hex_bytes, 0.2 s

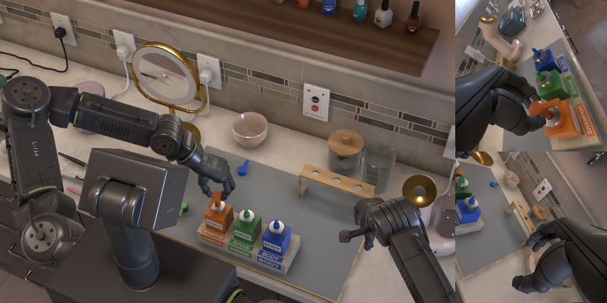R 203 1057 709, 0 100 1, -5 -1 100, 46, tips 12 10 104, 20 68 105, 5 69 106, -8 34 55, -18 33 50. L -96 1161 899, 0 100 -1, -99 0 15, 17, tips 13 -23 104, 21 -53 105, 5 -52 105, -8 -36 47, -18 -35 42. Base. Camera 2192, -5 75 66, 100 6 0

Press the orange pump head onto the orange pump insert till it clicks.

8008008008008008006DA800800800800800800800800800800800800800800800803802806800800800F9780E7917D07F08417E68028337E18008008007FD80080E800800800
